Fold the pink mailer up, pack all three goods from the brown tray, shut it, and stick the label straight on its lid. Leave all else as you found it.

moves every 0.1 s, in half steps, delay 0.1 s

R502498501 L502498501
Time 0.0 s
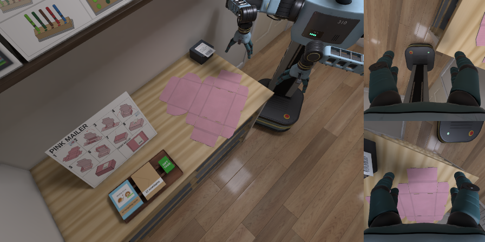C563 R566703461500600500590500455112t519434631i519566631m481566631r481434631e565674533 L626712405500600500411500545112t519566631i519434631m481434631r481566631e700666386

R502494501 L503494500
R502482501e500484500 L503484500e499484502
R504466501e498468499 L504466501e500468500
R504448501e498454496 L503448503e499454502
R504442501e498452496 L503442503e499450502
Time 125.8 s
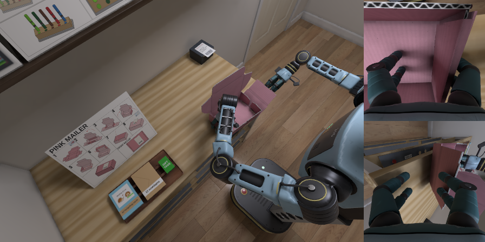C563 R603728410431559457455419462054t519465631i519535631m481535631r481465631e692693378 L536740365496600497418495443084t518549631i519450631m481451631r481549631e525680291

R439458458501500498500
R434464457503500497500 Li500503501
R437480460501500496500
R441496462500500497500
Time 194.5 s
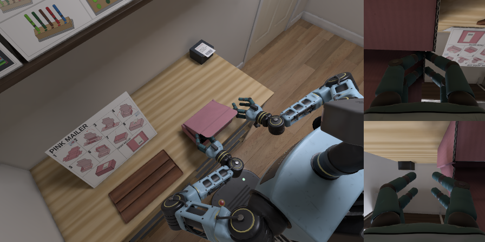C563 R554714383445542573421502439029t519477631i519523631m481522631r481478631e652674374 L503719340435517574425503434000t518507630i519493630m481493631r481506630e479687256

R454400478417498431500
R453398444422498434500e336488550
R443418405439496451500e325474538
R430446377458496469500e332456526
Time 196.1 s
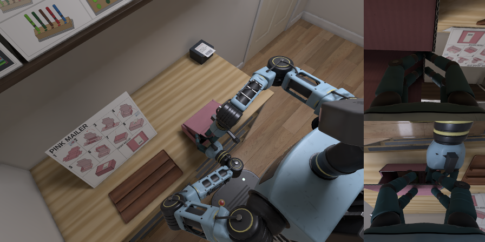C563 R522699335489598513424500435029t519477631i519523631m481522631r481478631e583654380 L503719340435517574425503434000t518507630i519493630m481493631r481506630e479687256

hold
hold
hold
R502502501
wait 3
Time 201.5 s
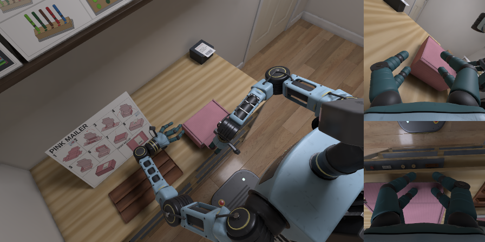C563 R527724330494600507424500435029t519477631i519523631m481522631r481477631e587667378 L475721354571519568563440451060t518538631i519462631m481462631r481538631e482689258

hold
hold
Rm500502500
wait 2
L506498499
hold
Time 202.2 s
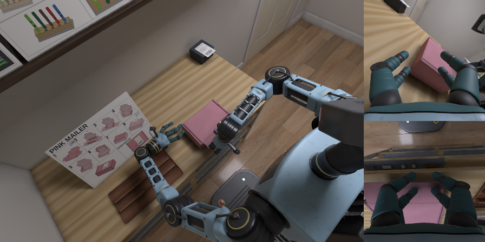C563 R527724330494600507424500435029t519477631i519523631m481522631r481478631e587667378 L476721354570517570564440452060t518538631i519462631m481462631r481538631e482690258

hold
L503500500
Rm500502501
hold
L503498500
Rr500500501 L521498515
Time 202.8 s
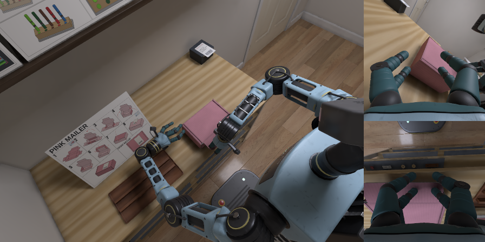C563 R527724330494600507424500435029t519477631i519523631m481522631r481478631e587667378 L476721354570517570564440452060t518538631i519462631m481462631r481538631e483690258

L546500535503502500500
L568504553504504498500
Rm500502501 L576506559504506498500
Rr500499500 L567510551504504501500
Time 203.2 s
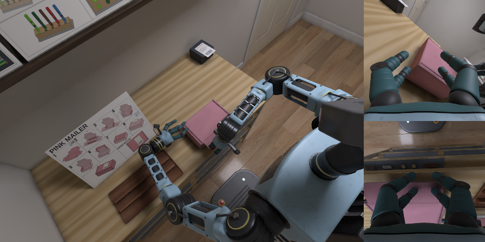C563 R527724330494600507424500435029t519477631i519523631m481523631r481478631e587667378 L481722359570516569563440450060t518538631i519462631m481462631r481538631e485691260

L553514540503500503500
R500516500 L535518523503498505500
R500536500 L520518511502496507500
R500552500 L509512502
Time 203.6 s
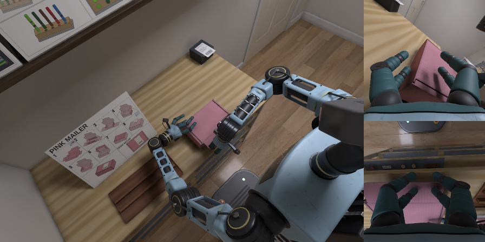C563 R527724330494600507424500435029t519477631i519523631m481523631r481478631e587667378 L490723366571515568562441448060t518538631i519462631m481462631r481538631e489693265

R499556502
R499554502
R499550502
R502538501
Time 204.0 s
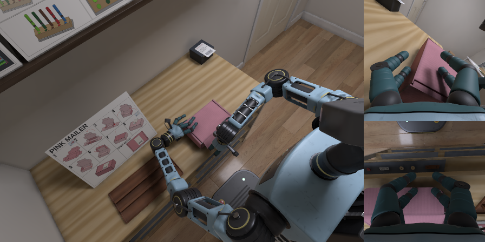C563 R527733330494600507424500435029t519477631i519523631m481522631r481477631e587670377 L492726367570517570565443449060t518538631i519462631m481462631r481538631e489693265

hold
hold
hold
hold
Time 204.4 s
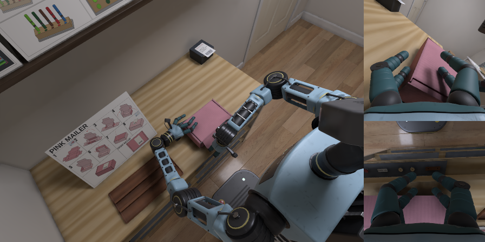C563 R527738330495600507424500435029t519477631i519523631m481524632r481477631e588672376 L492726367570517570565443449060t518538631i519462631m481461631r481538631e489693265

Rm500499500 L502490501495500496500
R500498500m500499499 L499480504490500490500
R500488500 L498472506484500485500
R499474502m500499499 L498472506483500486500m500502500
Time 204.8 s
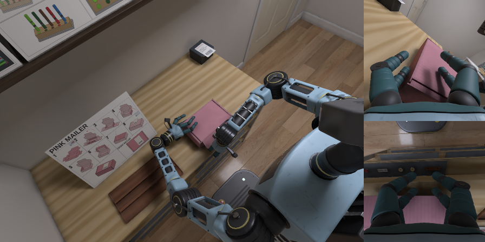C563 R527738330494600507424500435029t519477631i519523631m481524632r481477631e588672376 L492725367570517569564442449060t518538631i519462631m481460631r481538631e489693265

R497462503 L499478504486500489500m500503500
R494456508 L502484501491500492500m500506500
R489452514 L503490500m500508500
R484452520 Lm500510500
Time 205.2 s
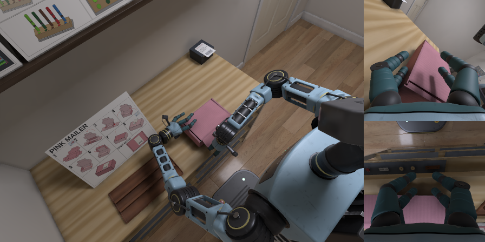C563 R527734330495600506424500435029t519477631i519523631m481523631r481477631e587670376 L491721368571517568559433455060t518538631i519462631m481456631r481538631e488691266

R479454526r500501500 Lm500512500
R474460533 Lm500513500
R472468534 Lm500514500
R474476533r500502500 Lm500515500
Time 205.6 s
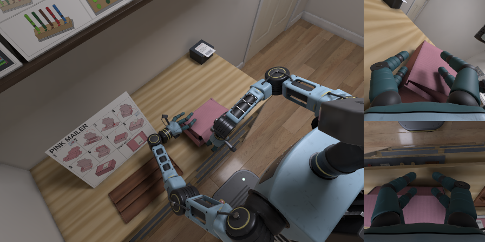C563 R524726334495600506424500435029t519477631i519523631m481522631r481476632e587667378 L490720368571518568559433456060t518538631i519462631m481456631r481538631e487691266

R476484530 Lm500515500
R479490526m500500501r500503500 Lm500514499
R485494519 Lm500513499
Rr500503499
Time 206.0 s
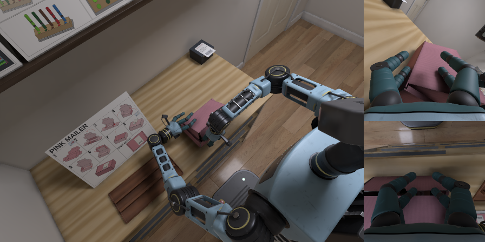C563 R520723339495600506424500435029t519477631i519523631m481522631r481476632e586665378 L490720368571517568559432456060t518538631i519462631m481462632r481538631e487691266

R496496505 Lm500510499
Lm500509499
Lm500508499r500498500
Lm500507499
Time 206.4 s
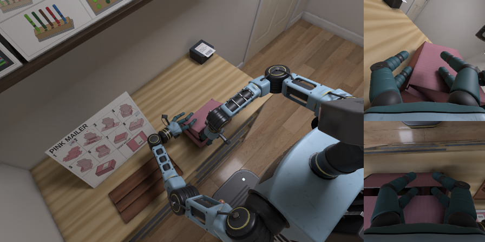C563 R519723341495600506424500435029t519477631i519523631m481522632r481478631e586665378 L491720368572517568558432456060t518538631i519462631m481464631r481540631e487691266

Rm500501499
Lm500506499r500497501
L505502497
L505508497502500501500m500505499
Rr500501500 L505512497505500504500r500497500
R501496498 L507516495508500506500r500496500
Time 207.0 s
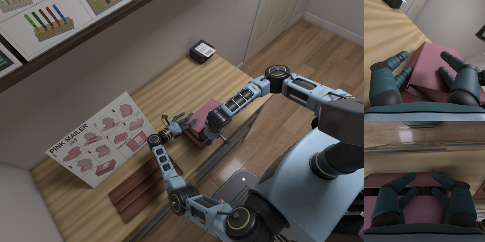C563 R519723341495600507424500435029t519477631i519523631m481522631r481478631e586665378 L490720368572517568558432455060t518538631i519462631m481464631r481540632e487691266

R503496497e497490503 L508520493508500509500m500503499
R505496494r500500499e497490503 L509524492507498511500r500494500
R510492488e500494503 L508526493508498512500m500501500r500492500
R519486479 L508524493508498512500m500501500r500491500
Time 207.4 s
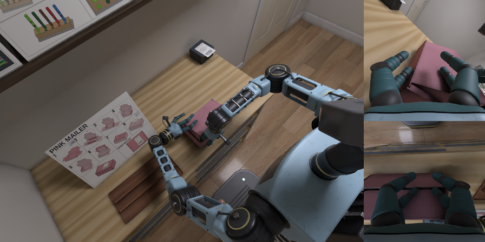C563 R519723340495600507424500435029t519477631i519523631m481523631r481479631e586664378 L491722368571516569561436453060t518538631i519462631m481465630r481543631e488692266

R530470485498502499500r500499500 L508524493510500510500m500500501r500489500
R542450508495502496500 L508526493508500509500
R537446540494500495500r500499501 L505518497507500508500m500500501r500489499
R517464568492500494500 Lr500488499
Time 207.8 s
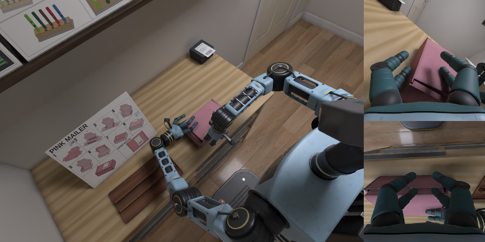C563 R524718339495600505423500436029t519477631i519523631m481523631r481478630e588663380 L492726367570516570564442450060t518538631i519462631m481463631r481542631e489693265

R496486587492500494500 L504508498502500504500m500501500r500488499
R482500596492500494500 Lm500501499r500488499
R479512583494500495500 L501504498m500501499
R483530559 Lr500488499
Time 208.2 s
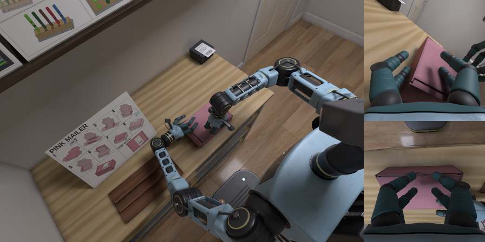C563 R523715353499600501423500436029t519477631i519523631m481523631r481477631e594660383 L492726367570517570565443449060t518538631i519462631m481462631r481540631e490694265

R489536530 Lm500501500
Lr500488499
R497512503 Lm500501500r500488499
Lr500487499
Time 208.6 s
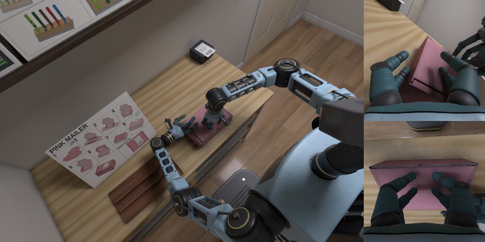C563 R521720358500600500423500436029t519477631i519523631m481523631r481477631e594662383 L492726367570517570564443449060t518538631i519462631m481462631r481539631e490694265

hold
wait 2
R501504498
R501508498 Lr500487499
R501512498
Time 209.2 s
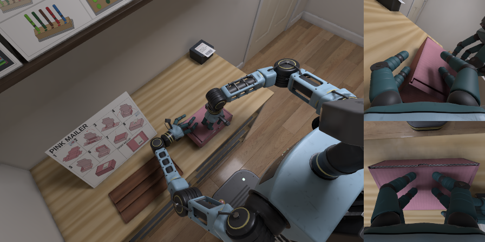C563 R521720358500600500423500436029t519477631i519523631m481523631r481477631e594662383 L492726367570517570564443449060t518538631i519462631m481462631r481539631e490694265

R501512498
R500512500 Lr500486499
R500512500 Lr500488499
R500514500
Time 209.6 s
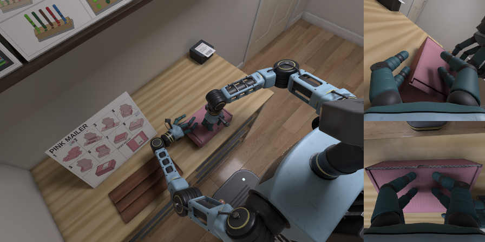C563 R521722358500600500423500436029t519477631i519523631m481523631r481477631e594663383 L492726367570517570565443449060t518538631i519462631m481462631r481537631e490694265

R501514498 Lr500490499
Lr500492499
Lr500493499
Rm500499501 Lr500494500
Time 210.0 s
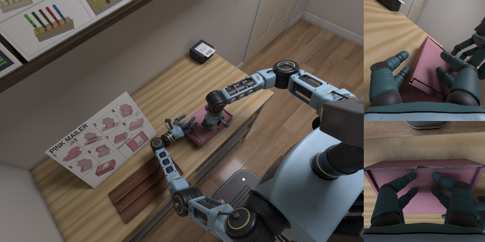C563 R521724358499600501423500436029t519477631i519523631m481523630r481477631e594663382 L492726367570517570565443449060t518538631i519462631m481461631r481534631e490694265

R503508500 Lr500495500
Lr500496500
Rr500501501 Lr500496500
R503492500 L493498502499498502500t500502500i500497500m500500501r500499500
R503462500 L482488506496492499500m500499501r500501500
R515438517506488499500 L461478497493490499500e479488488
R538428551520464501500 L439474474494492498500i500499500m500499500r500502500e469482480
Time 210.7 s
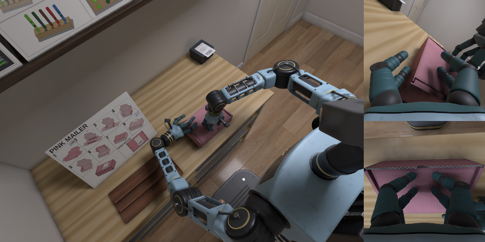C563 R521722358500600500423500436029t519477631i519523631m481522631r481477632e594663383 L491726367569517570565443450063t518540631i519461631m481461631r481536631e489694265

R563438582533442501500e569446535 L422476450494496498500m500499499r500504499
R578446604540428501500e592444536 L415480436494496498500r500504500
R576450616543424501500e604446530 L427474438488498490500r500503500
R562450620543422501500 L453462444476502478500r500502500
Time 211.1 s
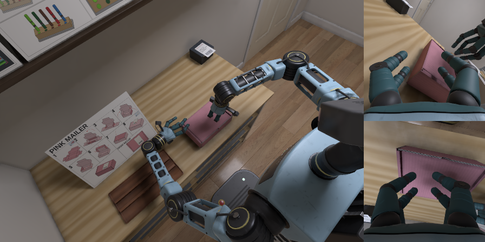C563 R527712367497599512438507422029t519477631i519523631m481522632r481478632e603655388 L481723363567519572566440455064t518540631i519460631m481460631r481538631e484691261

R531448620541426500500 L475450449461498471500
R493448623539432496500 L489444453449486474500
R461446625537436496500 L493440451441474481500
R444444627537438496500 L496438448440468485500
